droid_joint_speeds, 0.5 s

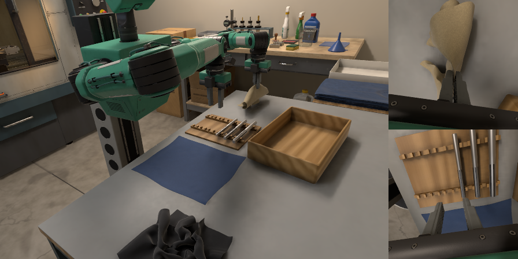R joints 106 18 -92 116 -76 87 16, 421 15 138, 0 0 -100, 99 -15 0, 34. L joints 89 70 -80 120 94 -97 -46, 481 353 104, 1 0 -100, 99 -11 1, 3. Torso joints 502. Base. Camera 799 -794 514, -45 76 -48, 87 48 -6

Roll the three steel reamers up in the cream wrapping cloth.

[0.00, 0.00, 0.00, 0.00, 0.00, 0.00, 0.00, 0.69, -0.02, 0.13, -0.08, 0.18, -0.04, 0.09, 0.04, 1.00, 0.000, 0.000, 0.000, 0.000]
